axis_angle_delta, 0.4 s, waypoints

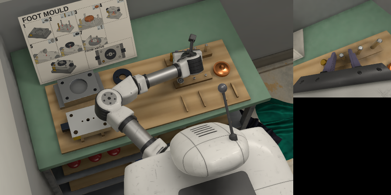R 810 -202 60, 71 -11 -70, -16 -99 0, 38. Base. Camera -196 278 1684, 46 -15 -88, -30 -95 1

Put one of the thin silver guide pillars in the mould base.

position: 0.0 0.0 0.0; gripper: 0.0
base: 0.0 0.0 0.0
